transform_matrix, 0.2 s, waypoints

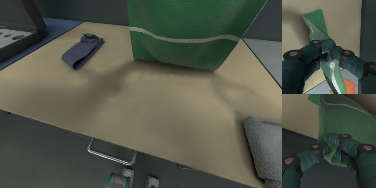R 450 -117 416, 46 18 -87, -51 86 -8, 0, tips 0 -6 146, 12 4 146, -12 8 147. L 452 135 437, 45 -18 -87, 84 -23 49, 0, tips 0 12 145, 12 -1 147, -12 -3 146. Base. Head 15 54. Camera 179 19 373, 57 15 -81, 26 -97 0
right matrix: -0.731 -0.507 0.457 0.450 -0.480 0.858 0.184 -0.117 -0.485 -0.085 -0.870 0.416; gripper: 0.000; thumb: 0.000 -0.006 0.146; index: 0.012 0.004 0.146; middle: -0.012 0.008 0.147
left matrix: 0.289 0.843 0.454 0.452 0.956 -0.229 -0.182 0.135 -0.049 0.487 -0.872 0.437; gripper: 0.000; thumb: 0.000 0.012 0.145; index: 0.012 -0.001 0.147; middle: -0.012 -0.003 0.146
base: 0.000 0.000 0.000
head: 0.261 0.941

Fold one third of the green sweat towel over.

right matrix: -0.756 -0.526 0.390 0.416 -0.493 0.849 0.190 -0.118 -0.431 -0.049 -0.901 0.386; thumb: 0.000 0.017 0.132; index: 0.012 -0.013 0.137; middle: -0.012 -0.013 0.138
left matrix: 0.301 0.871 0.387 0.419 0.951 -0.244 -0.191 0.135 -0.072 0.426 -0.902 0.407; thumb: 0.000 0.001 0.140; index: 0.012 0.008 0.143; middle: -0.012 0.004 0.143
head: 0.261 0.940
